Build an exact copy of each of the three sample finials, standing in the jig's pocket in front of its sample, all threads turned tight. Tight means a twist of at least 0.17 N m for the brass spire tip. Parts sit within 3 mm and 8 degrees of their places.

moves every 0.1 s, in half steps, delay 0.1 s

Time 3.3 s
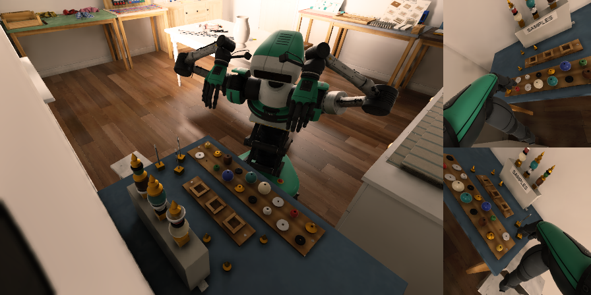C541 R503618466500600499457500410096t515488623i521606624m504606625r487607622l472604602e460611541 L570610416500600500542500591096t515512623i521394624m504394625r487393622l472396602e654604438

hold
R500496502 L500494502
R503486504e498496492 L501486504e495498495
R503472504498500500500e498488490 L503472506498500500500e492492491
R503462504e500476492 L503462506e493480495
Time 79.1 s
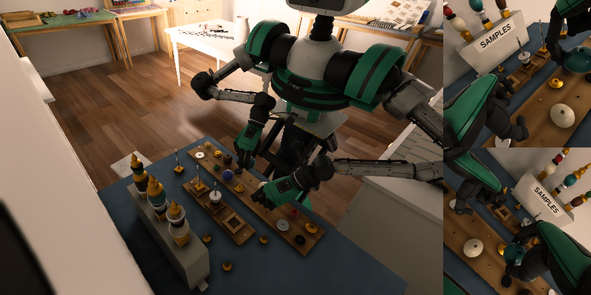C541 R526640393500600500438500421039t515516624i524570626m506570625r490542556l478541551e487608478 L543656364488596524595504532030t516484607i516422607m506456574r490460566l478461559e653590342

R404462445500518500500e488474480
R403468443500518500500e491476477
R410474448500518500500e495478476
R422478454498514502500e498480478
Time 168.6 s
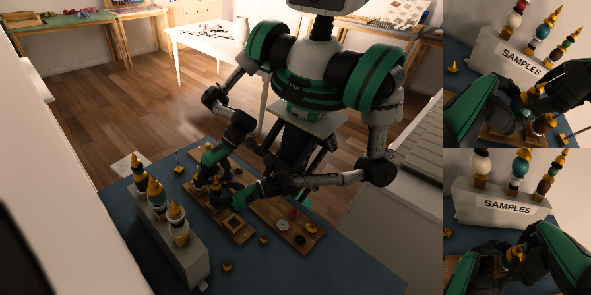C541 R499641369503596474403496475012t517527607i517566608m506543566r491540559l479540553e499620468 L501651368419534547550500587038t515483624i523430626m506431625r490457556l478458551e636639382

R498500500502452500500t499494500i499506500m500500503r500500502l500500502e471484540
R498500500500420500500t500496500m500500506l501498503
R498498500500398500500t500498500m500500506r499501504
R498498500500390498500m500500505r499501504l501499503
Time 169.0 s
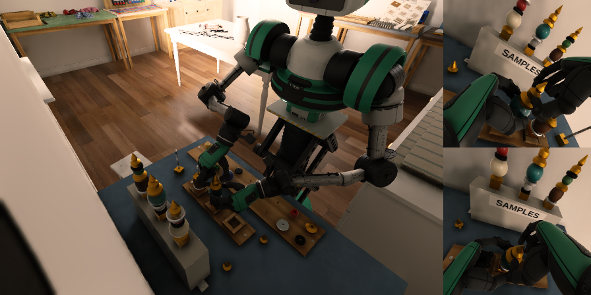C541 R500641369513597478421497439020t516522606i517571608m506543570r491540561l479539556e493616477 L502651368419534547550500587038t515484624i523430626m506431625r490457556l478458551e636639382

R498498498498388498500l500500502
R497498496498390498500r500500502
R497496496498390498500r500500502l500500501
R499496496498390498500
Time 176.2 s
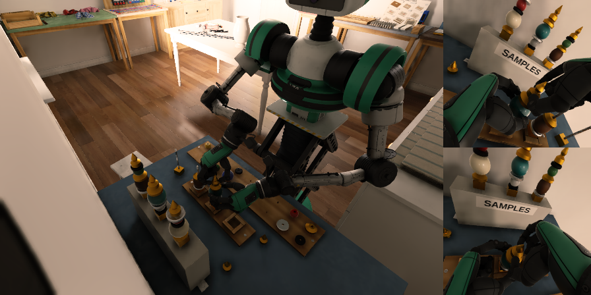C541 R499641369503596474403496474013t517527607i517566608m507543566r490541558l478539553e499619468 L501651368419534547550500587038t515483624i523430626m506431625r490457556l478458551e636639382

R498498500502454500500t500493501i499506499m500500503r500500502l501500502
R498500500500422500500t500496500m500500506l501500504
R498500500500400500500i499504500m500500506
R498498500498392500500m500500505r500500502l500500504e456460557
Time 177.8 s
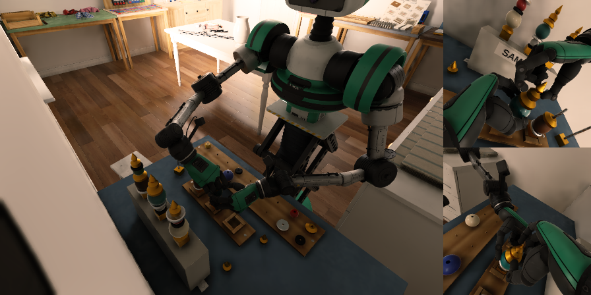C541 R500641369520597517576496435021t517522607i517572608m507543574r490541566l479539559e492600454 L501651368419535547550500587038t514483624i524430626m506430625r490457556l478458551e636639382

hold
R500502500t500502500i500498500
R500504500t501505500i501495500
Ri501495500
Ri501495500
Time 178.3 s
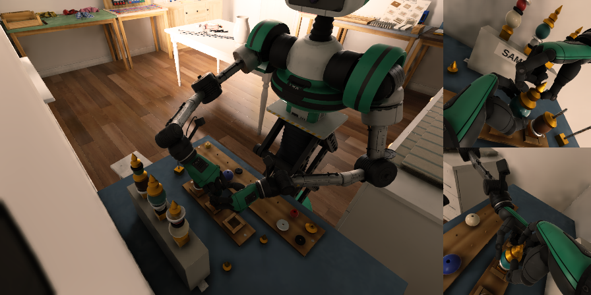C541 R500642369520597517576496435016t517525607i517569608m507543574r490541566l479539559e492600454 L501651368419535547550500587038t514483624i524430626m506430625r490457556l478458551e636639382

Ri500495500 Lt505469492
R500498502500504500500t500502500i501495500
R500498502500516500500i500499500
R498500502500534500500t500501499i501498499
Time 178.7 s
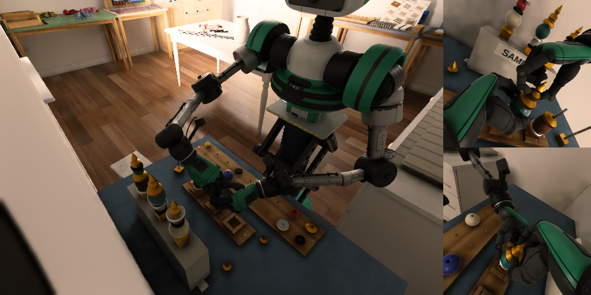C541 R500641369520596517574497433012t517527607i518564608m507543574r490541566l479539559e492601456 L501651368419534547550500587038t515484624i524430626m506431625r490457556l478458551e636639382

R498500502500564500500t500505497i501493496m500500498r500500498l500500498
R499500504500590500500t501510495i502489494m500500497r500500497
R499498506500604500500m500500497l501500497
R501498506500606500500t502510496i502489495m500500497r500500497
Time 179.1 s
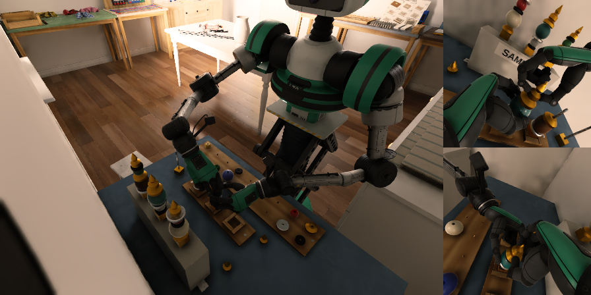C541 R500642369525597507535497406010t517528606i518563607m507543572r490540564l478539558e487607472 L501652368419534547550500587038t515484624i524430626m506431625r490457556l478458551e636639382

R503498506498604500500m500500497r500500497l501501498e503524567
R505500503498604500500m500500497l501500498
R503500504500606500500t501510495m500500497r500500497l500500498e527542511
R502500502500610500500
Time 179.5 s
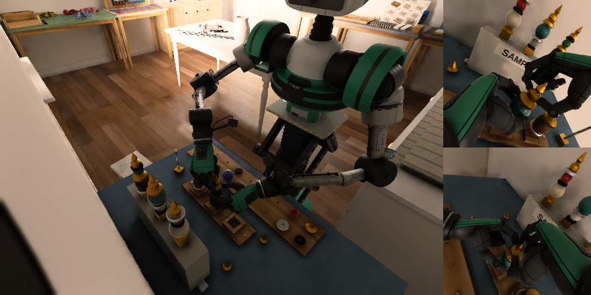C541 R500642370523597488464497407010t518529607i519564608m507543569r490540561l479540555e489612482 L502651368419534547550500587038t515484624i524430625m506431625r490457556l478458551e636639382

R502500500500612502500i501488494m500500497r500501497l500500498
R504498499502610502500t501508497i501490495r500500498
R504498499502588502500t501503498i501495498m500500499r500500499e540522431
R502498500500562502500t500499500i501500500m500500502r500500502l500500501
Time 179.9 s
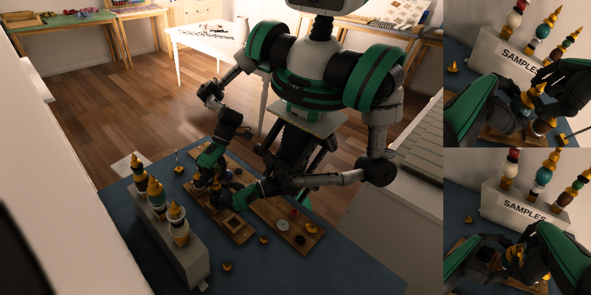C541 R500642369509596475410497456010t518529607i518564608m507543565r491541558l479540553e498620471 L501651368419535547550500587038t515484624i524430625m506431625r490457556l478458551e636639382

R500498500500534502500i501501500r500500502
R500496500t500498500i500502500
R500496500502490502500t500497500i500502499
R500496500502472502500t499495500i499505500
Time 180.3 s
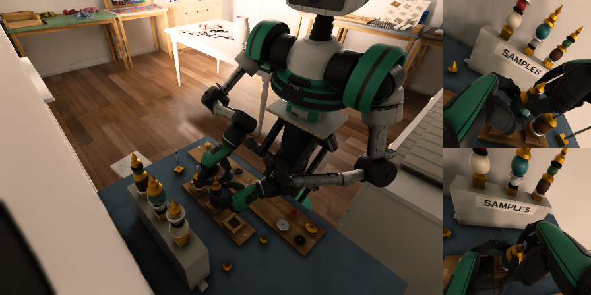C541 R500641369503596473403497475012t518527607i519565608m507543567r491540560l479540554e500620468 L501652368419535547550500587038t515484624i524430626m506431625r490457556l478458551e636639382

R498500500502442500500t499495500i499506500m500500503r500500502l500500502
R498500500500412500500m500500505r499500504l500499504e456472566
R498500500500394500500t500499500i499502500m500500505
R498498500498390498500m500500504r500501503l500500503
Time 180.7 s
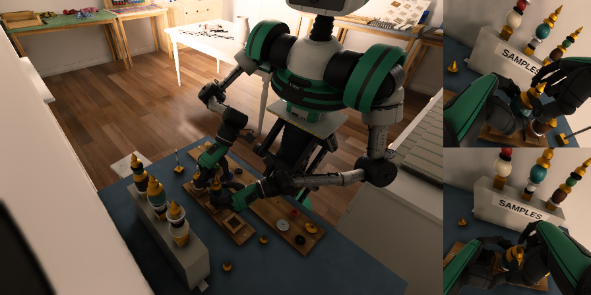C541 R500642369514597479424497435020t517522607i518571608m507543571r490540562l478539557e492616478 L502652368419534547550500587038t515484624i524430626m506431625r490457556l478458551e636639382

R498498498498390498500r500500502
R498496498498390498500r500500502l501500502
R497496496498388498500
R499496496498388498500
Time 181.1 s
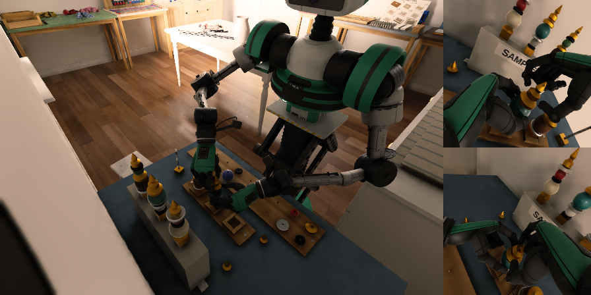C541 R500642370524597495490498401020t517522607i517571608m507543574r490540565l479539559e487608478 L501652368419535547550500587038t515484624i524430626m506431625r490457556l478458551e636639382

R501498496498388498500
R503500495500392498500t500502500i500498500
R506500497500412498500t500505500i500495500
R504500499500438498500
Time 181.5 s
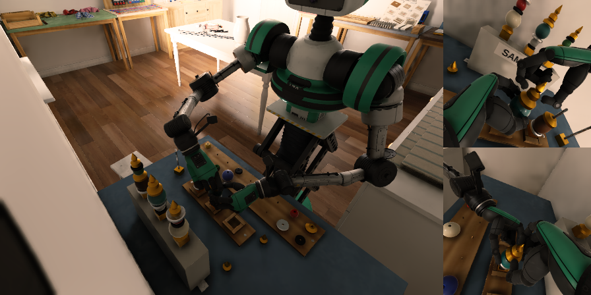C541 R500641369522597513561497421019t517523607i517570608m507543574r490540566l479539560e491603459 L501652368419535547550500587038t515484624i524430625m506431625r490457556l478458551e636639382

R502500502500468500500i501495500
R500498500t501502500i501495500
Ri501495500
Rt500499499i500499499
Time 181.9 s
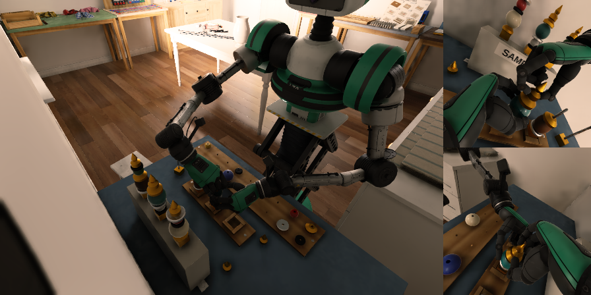C541 R500642369519597517576496435012t517527607i518565608m507543574r490540566l479539560e493600454 L501652368419535547550500587038t515484624i524430626m506431625r490457556l478458551e636639382

R500500500500512500500t500504497i501495497m500500499r500500499l500500498
R500500502500530500500t500509496i501491495m500500497r500500497l500500497
R497500505500560500500t501512496i502489495l501500497
R497500505500588500500t501510496m500500497r500500497l501500497
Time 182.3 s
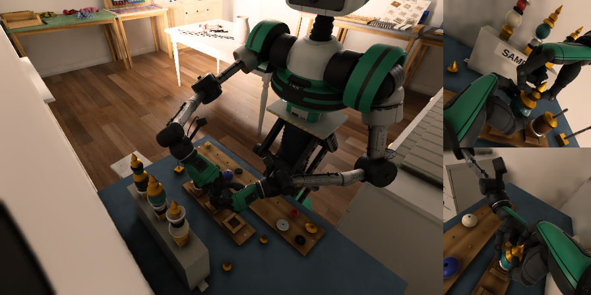C541 R500642369521597515566497425010t517528606i518563607m507543572r490540564l479539558e490604461 L501652368419534547550500587038t515484624i524430625m506431625r490457556l478458551e636639382

R499500506500604500500t501512495i502487494m500500497r500500497
R501500506500608500500m500500497l500500498
R503500506500608500500m500500497r500500497l500500498
R503502504500606500500
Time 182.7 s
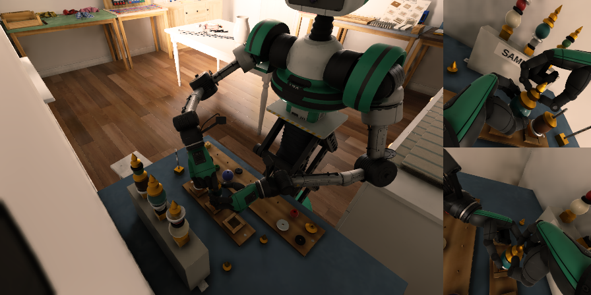C541 R500642369525597498502497400010t517529607i518564608m507543569r490540561l479539555e487609479 L501652368419535547550500587038t515484624i524430625m506431625r490457556l478458551e636639382

R503502504500606500500m500500497r500501497l500501498
R503502504500608500500
R504502501500610500500m500500497r500501498l500501498
R504500499500610502500t501510495i502488494m500501498e540534433
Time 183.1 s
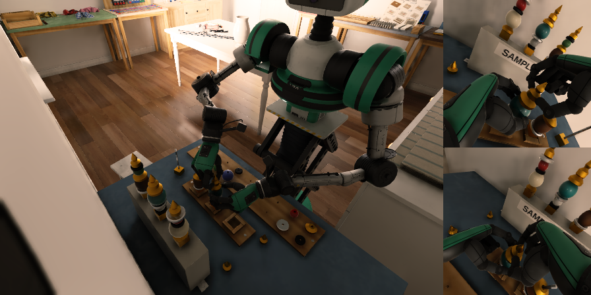C541 R500642370518596480434497425010t517529607i518564608m507543565r490541558l479540553e492615479 L502652368419535547550500587038t515484624i524430625m506431625r490457556l478458551e636639382

R504500499502592502500t501505498i501494498m500501500l501500500
R502500500502566502500t500499500i500500501m500500502r500500501l500500501
R500498500502536502500i500501500
Rt500498500i500502500
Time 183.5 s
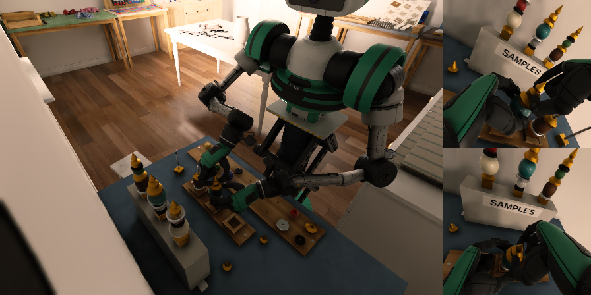C541 R500642369505596473404497472011t517528607i518564608m507544565r490541558l479540552e498619468 L502652368419535547550500587038t515484624i524430626m506431625r490457556l478458551e636639382

R500498502502492502500t500497500i500502499
R500498502502474500500t500496500i500504499
R498498500500446500500t500495500i499506500m500500504r500499503l501499502
R498500500500416500500t500497500i499505500m500500506r500499504l501499504e460472565
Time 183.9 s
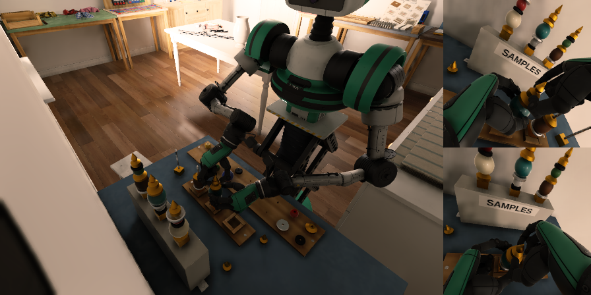C541 R500641369507597475407497464016t517524607i517568608m507543566r490541558l478540553e496618472 L501652368419535547550500587038t515484624i524430626m506431625r490457556l478458551e636639382

R498500500500396500500m500500506l500499503
R498498500500390500500m500500504
R498498498498390498500r500500502l500500502
R497496496498392498500m500500502
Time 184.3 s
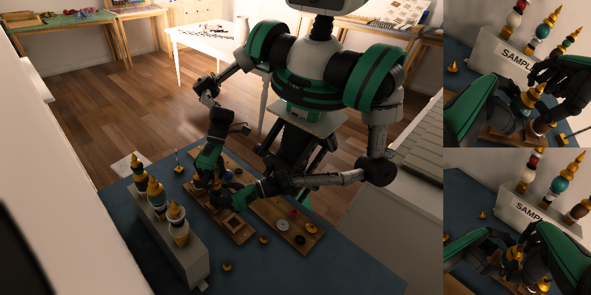C541 R500642370520597486452498412020t517522607i517572608m507543573r490540562l478539556e488610481 L501652368419535547550500587038t515484624i524430625m506431625r490457556l478458551e636639382

R497496496497394496500r500500502
R499496496498394498500r500500502l500500502
R501496496498394498500
R503496495498392498500r500500502
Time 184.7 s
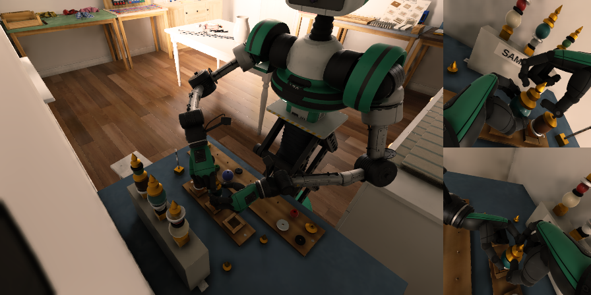C541 R500641370525597504524497403020t517522607i517572608m507543574r490540565l478539559e487605471 L501652368419535547550500587038t515484624i524430625m506431625r490457556l478458551e636639382

R505498495500404498500
R504498497500430498500
R502498500500460500500
R500498502500482500500
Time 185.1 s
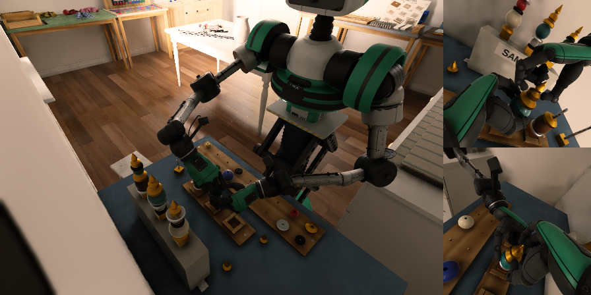C541 R500641369520596517573496432020t517522607i517572608m507543574r490540566l478539559e492600455 L501652368419534547550500587038t515484624i524430625m506431625r490457556l478458551e636639382

hold
hold
hold
R502502500t500503500i500497500
R500504502t501505500i501495500
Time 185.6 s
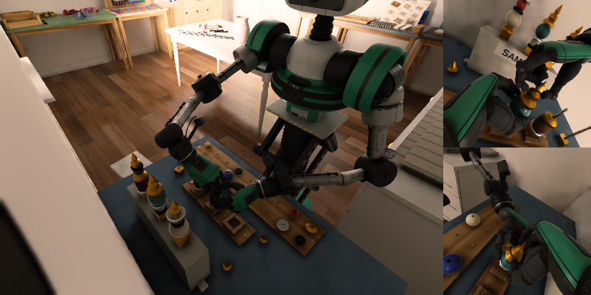C541 R500641369520596518576496435020t517522607i517572608m507543574r490540566l478539559e492599454 L501652368419535547550500587038t515484624i524430625m506431625r490457556l478458551e636639382

R500504502
Ri501495500
R502498500500502500500i500495500
R502498500500504500500t500502500i500495500
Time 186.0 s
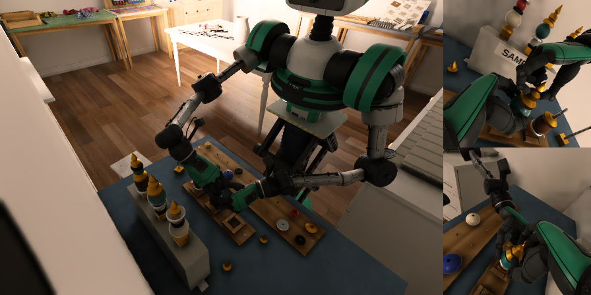C541 R500642369520596518576496435013t518527607i518566608m507543574r490540566l478539559e492600454 L501652368419535547550500587038t515484624i524430626m506431625r490457556l478458551e636639382

R500498500500516500500t500500499i500499500
R498500502500534500500t500503498i501496498m500500499r500500499l501500499
R497500505500564502500t501508496i502492495m500500497r500500497l501500497
R497500507500592502500t501511496i502489494
